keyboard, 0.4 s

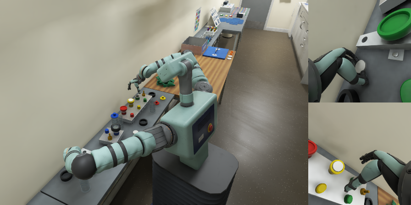R -131 808 1357, -1 100 0, -83 0 55, 81, tips 13 -10 104, 17 89 104, 3 84 106. L -415 967 807, 0 100 0, 52 0 -85, 19, tips 14 -17 90, 14 -60 91, 5 -37 55. Base. Camera 1764, 1 56 83, 100 -2 0

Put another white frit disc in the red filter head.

R> x7 thumb 0 8 1 index 0 -8 1 middle 0 -10 0 L> d2 r14 w3 x15 middle 0 -1 -1
